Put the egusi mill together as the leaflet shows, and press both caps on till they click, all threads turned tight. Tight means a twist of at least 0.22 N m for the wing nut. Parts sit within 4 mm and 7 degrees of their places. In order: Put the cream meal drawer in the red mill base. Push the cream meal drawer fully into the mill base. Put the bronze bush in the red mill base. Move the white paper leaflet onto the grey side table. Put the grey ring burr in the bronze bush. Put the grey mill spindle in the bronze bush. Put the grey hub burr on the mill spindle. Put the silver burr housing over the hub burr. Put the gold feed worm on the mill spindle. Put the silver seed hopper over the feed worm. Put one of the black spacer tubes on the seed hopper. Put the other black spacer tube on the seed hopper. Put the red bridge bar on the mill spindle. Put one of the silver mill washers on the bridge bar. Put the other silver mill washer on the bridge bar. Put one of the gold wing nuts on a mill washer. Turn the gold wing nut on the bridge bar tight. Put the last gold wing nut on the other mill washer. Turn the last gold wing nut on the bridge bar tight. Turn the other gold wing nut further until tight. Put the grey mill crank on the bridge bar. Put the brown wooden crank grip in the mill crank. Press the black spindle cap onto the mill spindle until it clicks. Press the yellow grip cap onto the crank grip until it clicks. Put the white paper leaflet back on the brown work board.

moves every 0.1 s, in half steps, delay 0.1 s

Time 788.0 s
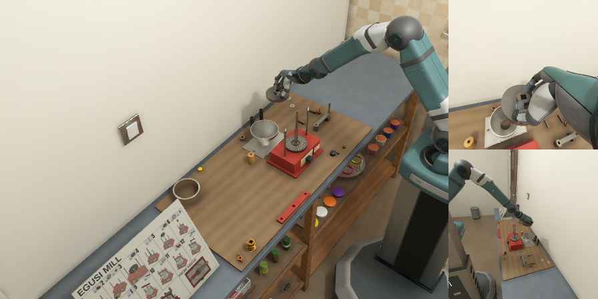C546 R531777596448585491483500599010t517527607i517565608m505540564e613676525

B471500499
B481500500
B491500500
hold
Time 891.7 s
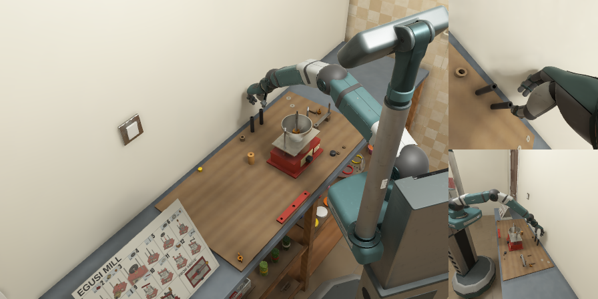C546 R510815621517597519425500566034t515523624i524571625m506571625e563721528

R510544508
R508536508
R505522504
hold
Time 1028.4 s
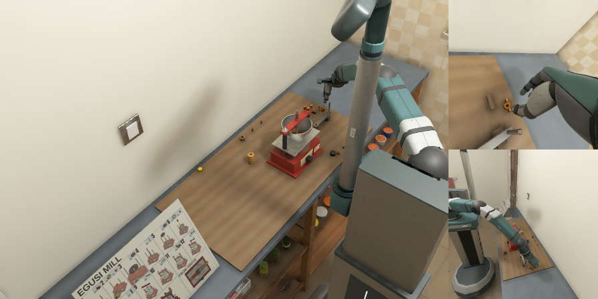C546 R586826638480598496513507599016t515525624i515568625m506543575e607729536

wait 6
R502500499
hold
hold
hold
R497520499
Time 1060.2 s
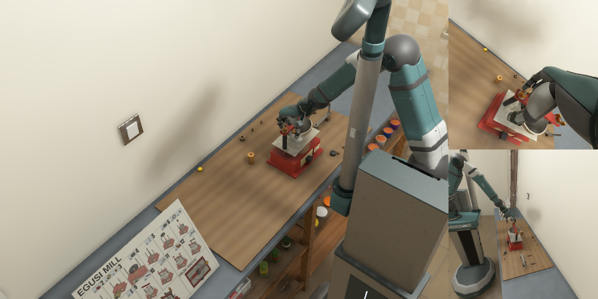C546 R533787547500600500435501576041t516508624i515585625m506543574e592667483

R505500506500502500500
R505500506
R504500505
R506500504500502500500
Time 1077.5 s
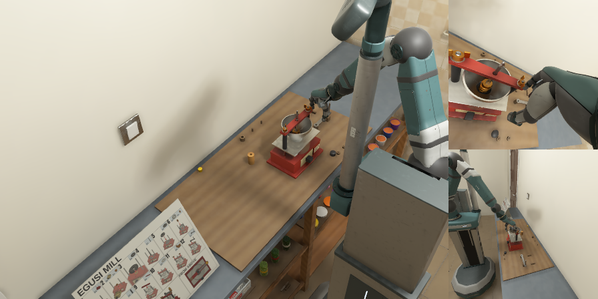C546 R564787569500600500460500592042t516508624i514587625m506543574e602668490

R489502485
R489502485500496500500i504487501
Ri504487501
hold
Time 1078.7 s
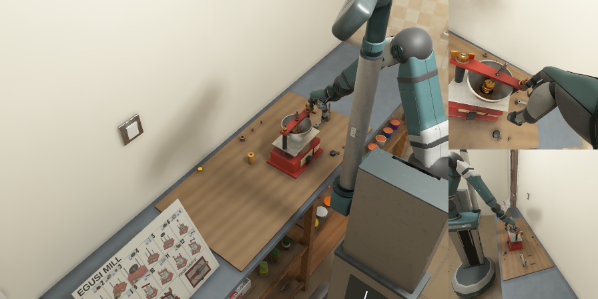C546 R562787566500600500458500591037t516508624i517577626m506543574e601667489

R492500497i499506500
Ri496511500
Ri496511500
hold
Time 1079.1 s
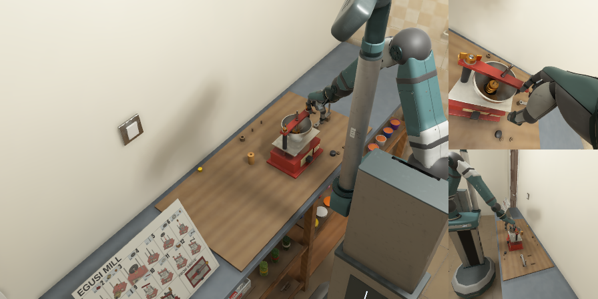C546 R561787566501600500457500590038t516508624i517579626m506543574e601668489

Ri498506499
R501498502i499506499
R499496498i499507499
R497496495501500502500i498508500
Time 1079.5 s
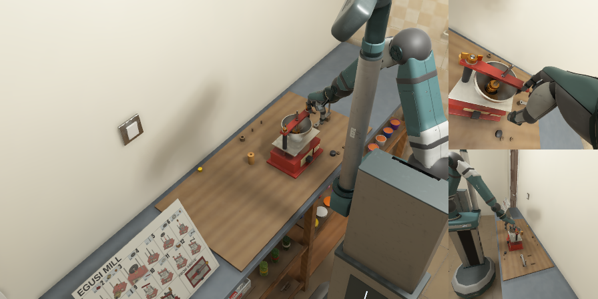C546 R561787565501600500456500590039t516508624i516582625m506543574e601667489

R494496496i499507500
R491498500i499505500
R488498503500498500500i500503500
R491500504i500498500
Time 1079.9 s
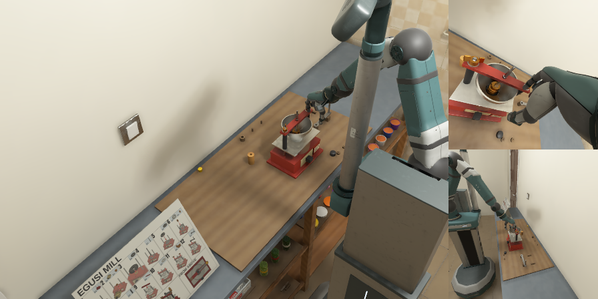C546 R559787565500600500456500590043t516508624i514589625m506543574e601667489

R492500506i501496500
R493500508
R494500510
R496500511
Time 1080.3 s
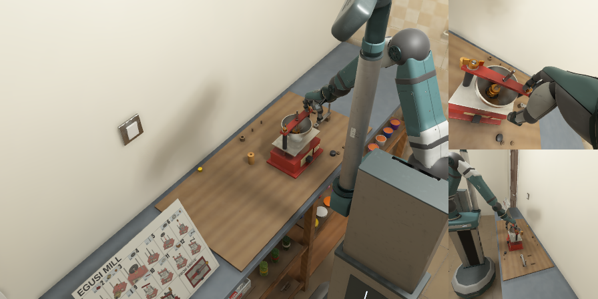C546 R558787566500600500455500590041t516508624i515586625m506543574e600668490

R499500512
R499500512
R499500512500502500500
R501498511
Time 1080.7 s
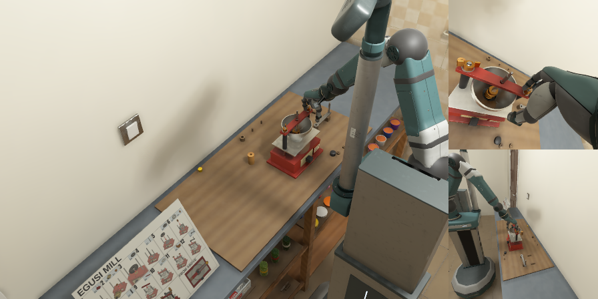C546 R557787569500600500456500590041t516508624i515586625m506543574e599669491

R500500509
R499500507
R499500507
R500500509
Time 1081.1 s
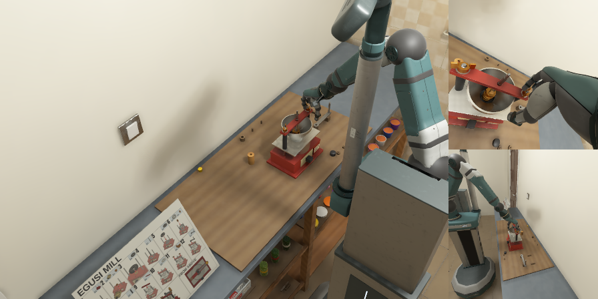C546 R557786570500600500456500590041t516508624i515584625m506543574e599669492

R502500508
R502500508
R502500508500502500500
R502500508
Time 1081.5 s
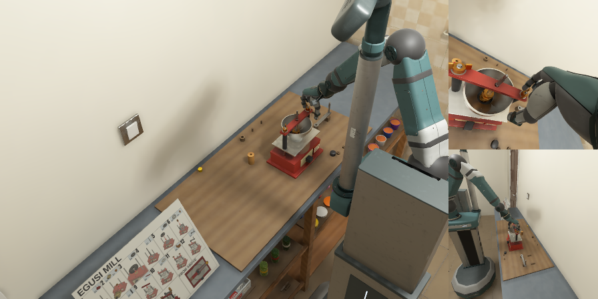C546 R557786572500600500456500590041t516508624i515585625m506543574e599670493

R503500507
R505500506
R505500506501502502500
R505500506
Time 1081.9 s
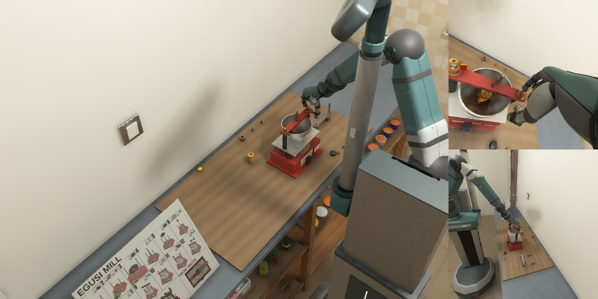C546 R557787574500600500457500590041t516508624i515585625m506543574e599670494

R505500506500502500500
R507500506
R510500506500502500500
R511500506i498502500
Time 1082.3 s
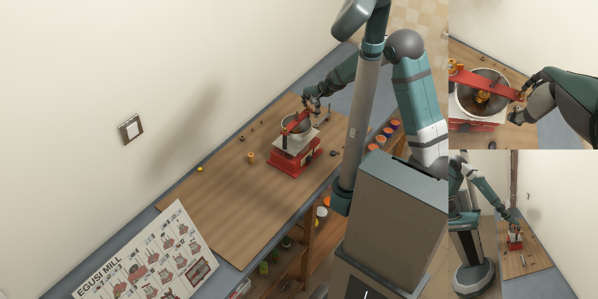C546 R558787574500600500458500591040t516508624i517584625m506543574e599671494

R500500500500500500500i497502500
Ri496503500
hold
R504500503
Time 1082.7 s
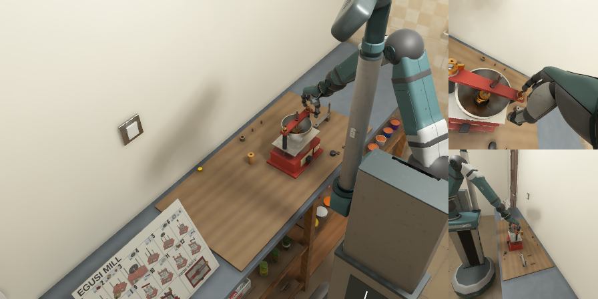C546 R557787574500600500458500591041t516508624i515585626m506543574e599671494

hold
Ri498502500
R504500505500502500500
R507502506501504502500
R511504508i498503499
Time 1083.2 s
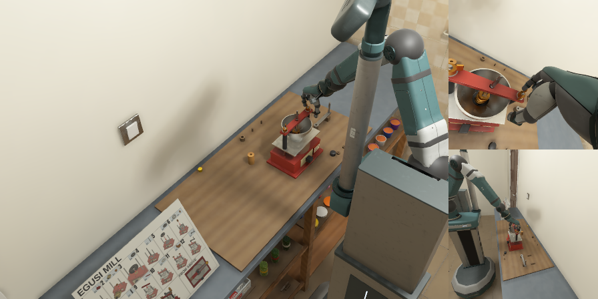C546 R557787575499600500458499591040t516508624i515584626m506543574e599671494

R512502507
R514502507i497504499
R514502507498504501500i497505499
hold
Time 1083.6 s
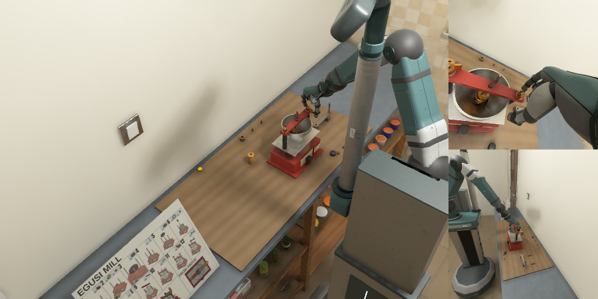C546 R557787575499600501459499591040t516508624i516584625m506543574e599671495

Ri496505500
Ri495505500
hold
Ri495506499
hold
R517502508i494506499
R519502509
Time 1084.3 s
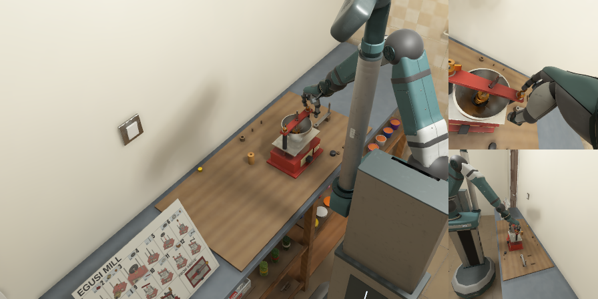C546 R558787575499600500459499591041t516508624i516585626m506543574e599671495

R519502509
R520502510498504501500
hold
Ri493505498
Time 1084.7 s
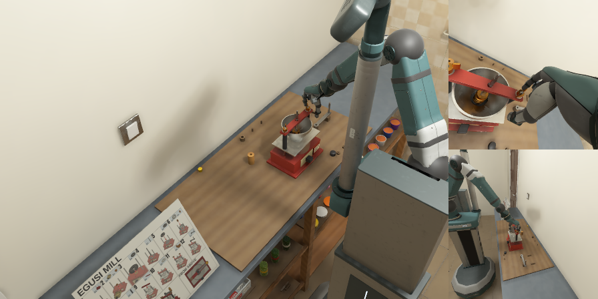C546 R558787575499600500460500591041t516508624i516586626m506543574e599671495

hold
hold
Ri494504499
hold
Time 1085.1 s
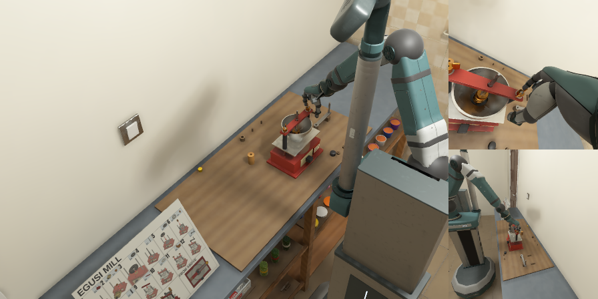C546 R558787575499600500460500591042t516508624i515587625m506543574e599671495

Ri494503499
R519500507500504500500
R523500507i494502499
R523500507
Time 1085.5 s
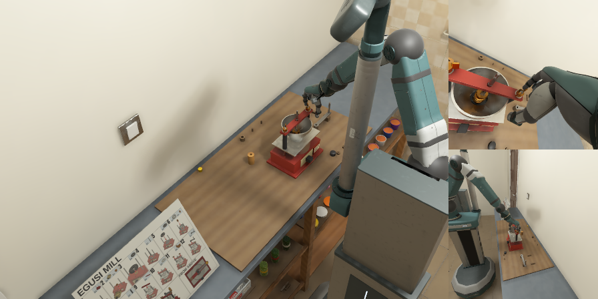C546 R559787575500600500460500591042t516508624i515588625m506543574e600671495

R522500505i495501500
R517500503498504501500i498497500
R504500500i502496500
Ri503496500
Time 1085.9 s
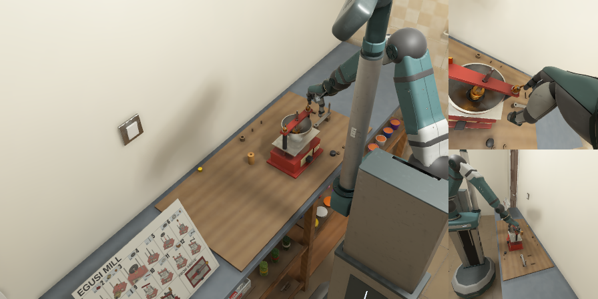C546 R562787576499600500462500592042t516508624i512588625m506543574e600671495

R500500500
hold
Ri502499501
hold
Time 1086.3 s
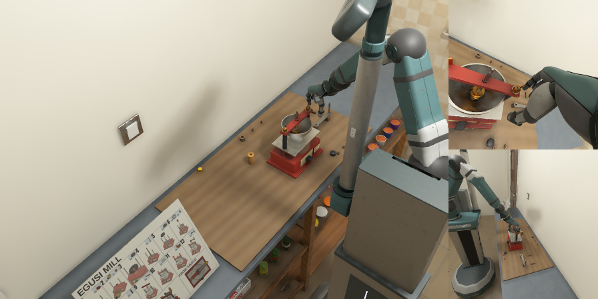C546 R562787576499600500462500592042t516508624i514587625m506543574e600671495

R504500498i502498501
R506500495
R506500495i501497500
R506500495500500500500
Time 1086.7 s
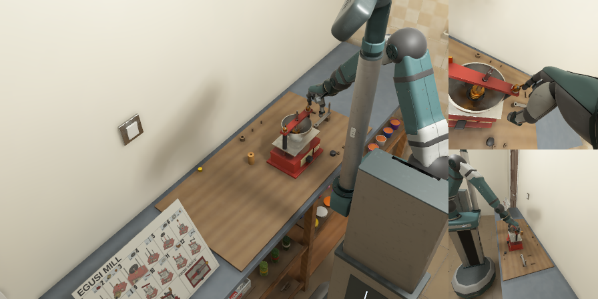C546 R563787575499600500462500592041t516508624i516586626m506543574e601670494

hold
hold
Ri499501500
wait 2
R503500496
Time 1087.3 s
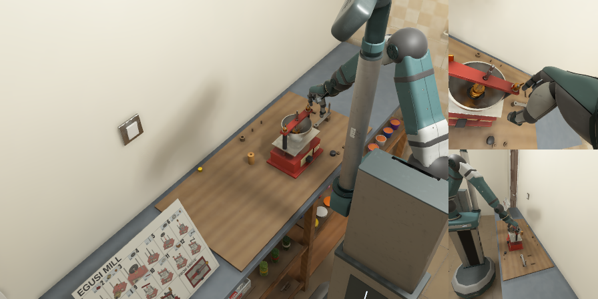C546 R563787575499600500462500593041t516508624i515585626m506543574e601670494

R503500492
R503498492
R503498492
hold
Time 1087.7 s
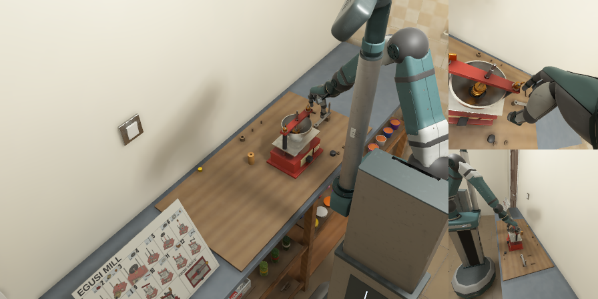C546 R564787573499600500462500593041t516508624i515585626m506543574e601669493

hold
hold
R501500497
R504498494
R507498492
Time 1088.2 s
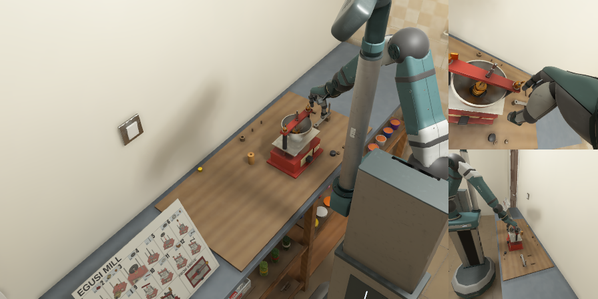C546 R564787573499600500462500593041t516508624i515585626m506543574e602669493

R506498490
R502498490500498500500
R500500491
R498500492
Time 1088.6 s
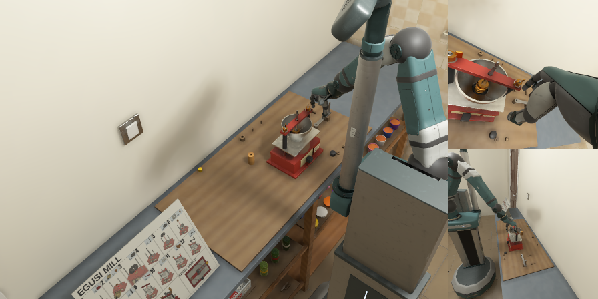C546 R565787571500600500462500592041t516508624i515585626m506543574e602668491

R498500492500498500500
R496500491
R494500492500498500500
R495500494
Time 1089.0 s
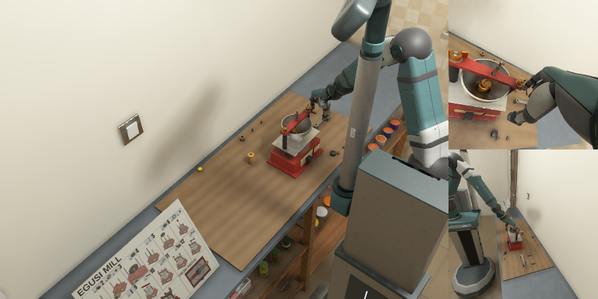C546 R564787569500600500460500592041t516508624i515585626m506543574e602668491

R495500494500498500500
R493500494
R493500494500498500500
R494500496
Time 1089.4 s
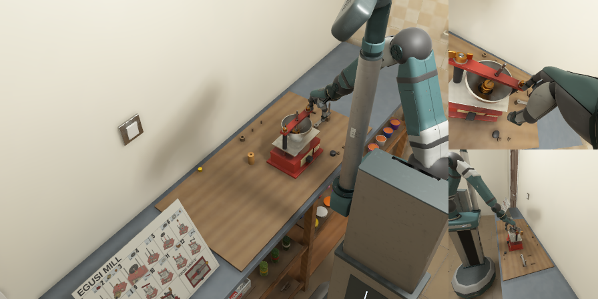C546 R562787568500600500459500591041t516508624i515585626m506543574e602668490

R494500496500498500500
R494498496
R494500496500498500500
R492500497
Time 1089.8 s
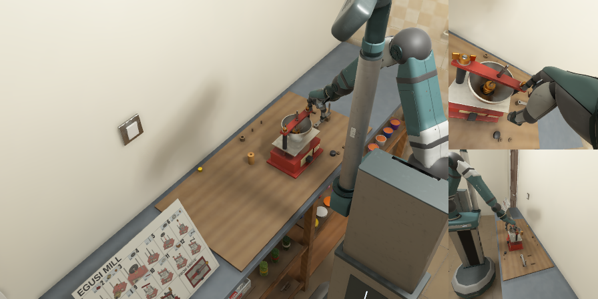C546 R561787567500600500458500591040t516508624i514584626m506543574e601668490

R490500498500498500500i501501500
R488500499
R499500498500500500500
R498500496i503503500
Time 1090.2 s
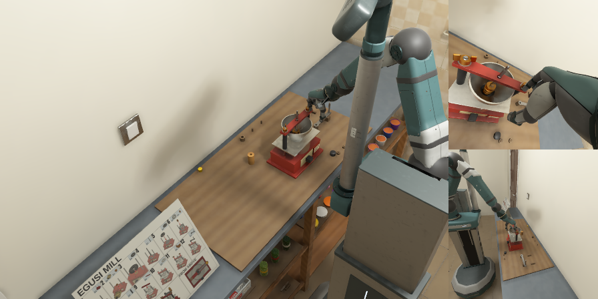C546 R561787567499600500459500591040t516508624i514584625m506543574e601668490

R496500497
Ri503502500
hold
hold
R489500496501496497500
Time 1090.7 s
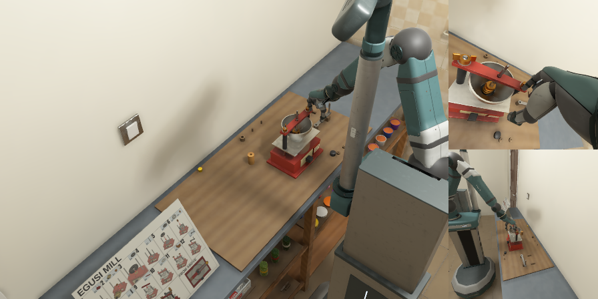C546 R562787567499600500459500591041t516508624i515585625m506543574e601668490

R486502493501494497500
R484502494i503502500
R484502494i504502500
R484502494
Ri505503500
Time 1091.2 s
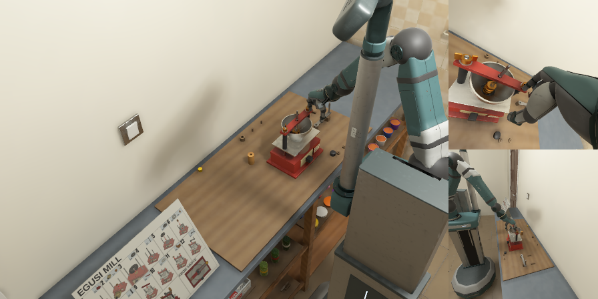C546 R561787567500600500458500591041t516508624i513585625m506543574e601668490

R484502494499496498500
Ri506502501
hold
Ri507502501
hold
R481502493
R477502493i507502501
R476502491501494497500i508502501
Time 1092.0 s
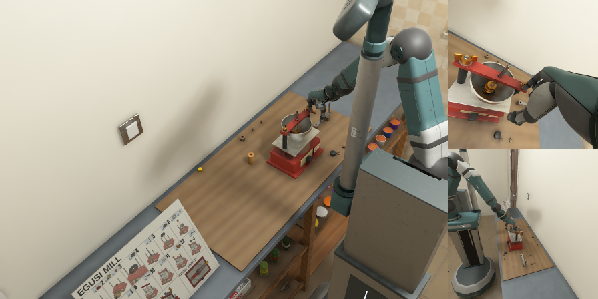C546 R561787567499600500458500591041t516508624i514585625m506543574e601668490

R474502492501492497500
hold
R476502491i509503500
hold
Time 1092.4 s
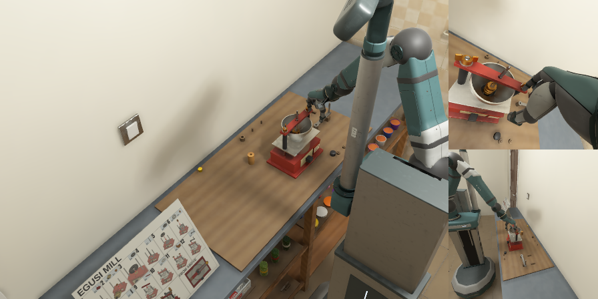C546 R561787567500600500457499590040t516508624i514583626m506543574e601668490

hold
Ri507507500
hold
R488504499i504509500
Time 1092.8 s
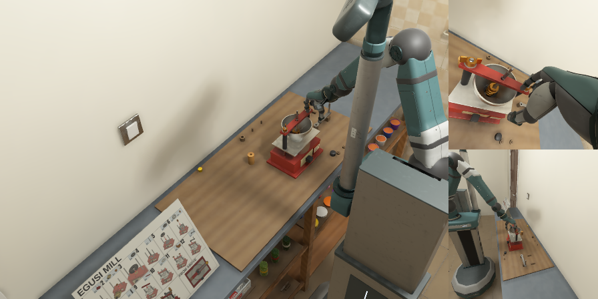C546 R558787566500600501455500589042t516508624i522587625m506543574e600668490

R504500500500500500500i495500500
R515496500500502500500i493497500
R518496500500504500500i493496500
R521498501i493495500
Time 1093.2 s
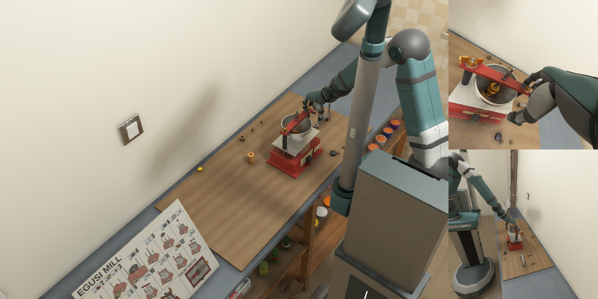C546 R559787566501600501456500590043t516508624i521589626m506543574e601668489

R521496503i493494500
Ri492493499
Ri493493499
Ri495495499
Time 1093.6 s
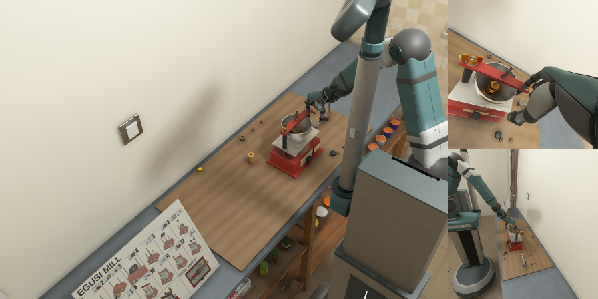C546 R561787566501600500456500590041t516508624i516585625m506543574e601667489

Ri496497499
R505498502i497497500
R503498501i497498500
R501498502499502503500i498499500
